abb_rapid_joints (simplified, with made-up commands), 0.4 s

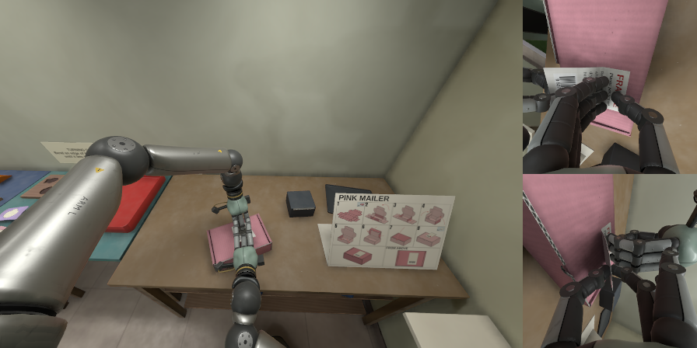R joints -5 0 -65 107 66 -27 -24, 467 59 110, 91 8 -42, 40 16 90, 0, tips 0 -7 144, 23 83 144, 0 6 147, -23 79 145. L joints 94 13 -122 73 -63 28 -7, 538 85 91, -26 -10 -96, 89 35 -28, 4, tips 0 11 144, 23 -11 147, 0 -10 146, -23 -11 147. Torso joints 798. Base. Head 0 41. Camera 138 2 732, 75 0 -66, 0 -100 0
T_ROB_R: MoveAbsJ [-4.9,0.4,-64.8,106.9,66.1,-27.2,-23.6], v10, fine, tool0;
T_ROB_R: g_MoveTo 0.0;
T_ROB_R: Set_thumb [0.0,-6.7,144.4];
T_ROB_R: Set_index [23.0,82.9,143.7];
T_ROB_R: Set_middle [0.0,6.4,146.6];
T_ROB_R: Set_ring [-23.0,78.8,144.5];
T_ROB_L: MoveAbsJ [93.8,12.6,-122.0,72.6,-63.0,28.4,-7.1], v10, fine, tool0;
T_ROB_L: g_MoveTo 3.7;
T_ROB_L: Set_thumb [0.0,11.0,144.5];
T_ROB_L: Set_index [23.0,-10.6,146.5];
T_ROB_L: Set_middle [0.0,-10.4,146.4];
T_ROB_L: Set_ring [-23.0,-10.6,146.8];
Set_torso [797.7];
Set_base [0.0,0.0,0.0];
Set_head [0.0,41.4];

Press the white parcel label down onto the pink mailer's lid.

T_ROB_R: MoveAbsJ [-4.8,0.4,-64.7,106.8,66.0,-27.3,-23.6], v10, fine, tool0;
T_ROB_R: Set_thumb [0.0,0.0,141.4];
T_ROB_R: Set_index [23.0,87.6,140.6];
T_ROB_R: Set_middle [0.0,-6.6,140.0];
T_ROB_R: Set_ring [-23.0,79.1,144.2];
T_ROB_L: MoveAbsJ [92.5,12.2,-122.4,71.5,-62.3,28.0,-7.5], v30, fine, tool0;
T_ROB_L: g_MoveTo 6.5;
T_ROB_L: Set_thumb [0.0,13.8,145.2];
T_ROB_L: Set_index [23.0,-10.0,146.5];
T_ROB_L: Set_middle [0.0,-10.6,146.5];
T_ROB_L: Set_ring [-23.0,-10.2,146.9];
Set_base [0.1,-0.1,0.0];
Set_head [0.0,41.5];
